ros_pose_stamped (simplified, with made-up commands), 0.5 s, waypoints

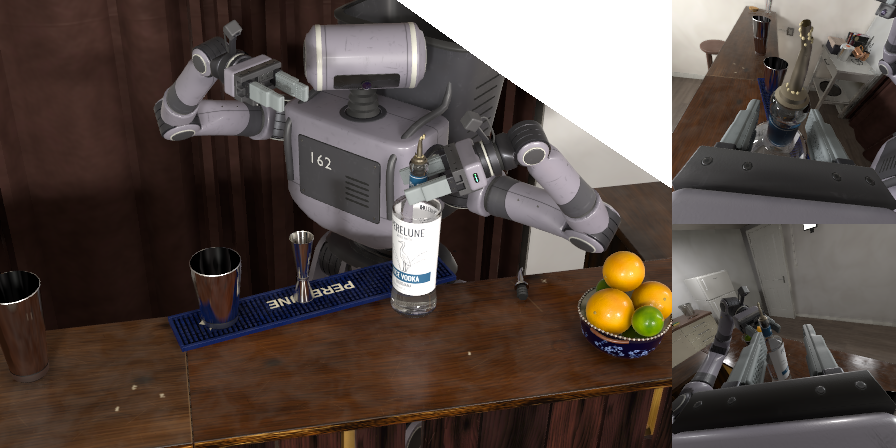R 416 114 370, 10 99 -8, 100 -10 -1, 47. L 371 342 254, 63 -70 -35, -74 -67 0, 59. Camera 1550 1139 1061, -66 -54 -53, -63 78 -1
right_pose: {position: {x: 0.4159, y: 0.1136, z: 0.3703}, orientation: {x: -0.546, y: -0.491, z: -0.501, w: 0.459}}
right_gripper: {position: 0.0470}
left_pose: {position: {x: 0.3712, y: 0.3415, z: 0.2541}, orientation: {x: 0.751, y: -0.332, z: 0.522, w: 0.233}}
left_gripper: {position: 0.0588}

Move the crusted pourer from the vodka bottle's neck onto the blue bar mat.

left_pose: {position: {x: 0.3761, y: 0.3378, z: 0.2543}, orientation: {x: 0.750, y: -0.332, z: 0.522, w: 0.234}}
left_gripper: {position: 0.0468}
